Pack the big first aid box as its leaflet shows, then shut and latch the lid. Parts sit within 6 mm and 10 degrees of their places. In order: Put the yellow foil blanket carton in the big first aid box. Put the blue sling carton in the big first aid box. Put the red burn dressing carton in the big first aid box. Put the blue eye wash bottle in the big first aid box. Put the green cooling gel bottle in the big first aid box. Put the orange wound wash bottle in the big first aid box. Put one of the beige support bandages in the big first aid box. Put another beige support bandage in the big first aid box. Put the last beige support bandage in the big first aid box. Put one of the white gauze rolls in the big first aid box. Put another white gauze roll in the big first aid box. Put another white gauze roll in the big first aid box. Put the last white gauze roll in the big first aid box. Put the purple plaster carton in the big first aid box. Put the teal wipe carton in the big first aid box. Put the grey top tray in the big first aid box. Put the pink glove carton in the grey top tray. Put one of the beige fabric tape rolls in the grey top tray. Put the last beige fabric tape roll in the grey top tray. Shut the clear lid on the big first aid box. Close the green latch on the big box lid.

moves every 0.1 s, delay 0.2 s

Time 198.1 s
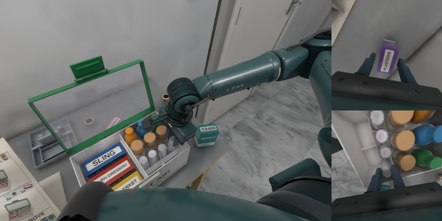C547 R505614321492599510441488580025e581541327 L318617291500600500411500546056e373543244 E478547

R500510500
R500504500
hold
hold
R500500500500500500510 L500500500500500500495
R500500500500500500507
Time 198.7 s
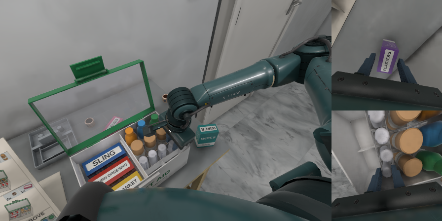C547 R505620321492599510441488580025e580545327 L318617291500600500411500546056e373543244 E478547

L500500500500500500495
hold
L500500500500500500495
hold
L500500500500500500495
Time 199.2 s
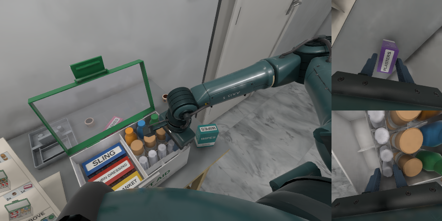C547 R505620321492599510441488580032e580545327 L318617291500600500411500546047e373543244 E478547

hold
L500500500500500500495
hold
R500498500 L500498500500500500495
R501491499 L500487500
